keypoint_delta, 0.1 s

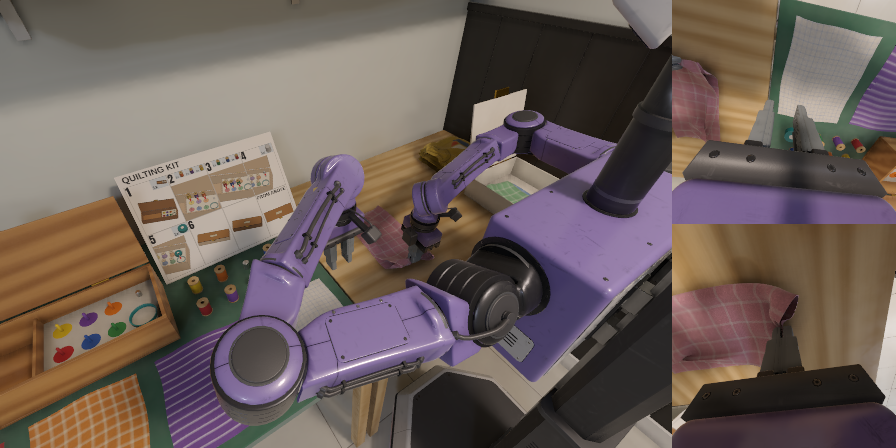R 200 673 611, -2 100 5, 47 5 -88, 2. L -4 537 484, 0 100 0, -84 0 -54, 29. Base. Camera 717, -1 67 74, 100 2 0

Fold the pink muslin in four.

R497476509498500499503500491 L500500500
